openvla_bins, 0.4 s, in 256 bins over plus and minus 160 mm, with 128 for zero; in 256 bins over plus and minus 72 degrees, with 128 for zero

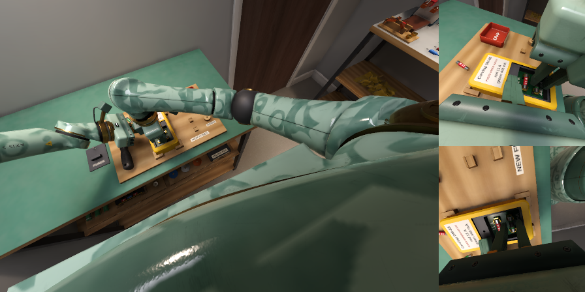R -210 -33 534, 0 41 91, 48 80 -36, 19. L -260 -72 549, 68 -21 71, 58 75 -33, 0. Camera 535, 0 -41 -91

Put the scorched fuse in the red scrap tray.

127 131 135 128 128 127 43 128 128 128 128 128 128 0
